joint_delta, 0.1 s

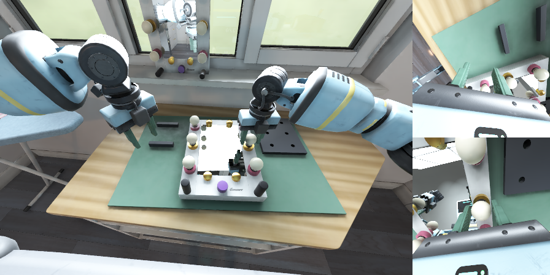R joints 119 29 -85 90 -93 94 54, 557 -131 87, 0 0 -100, 13 -99 0, 47. L joints 130 46 -86 111 98 -97 -58, 481 203 161, 0 -1 -100, 83 -55 0, 50. Torso joints 320. Base. Camera 220 5 460, 67 5 -74, 7 -100 0

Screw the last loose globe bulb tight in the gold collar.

R504500494501502497241500 L499518499496497499569500 B500500500
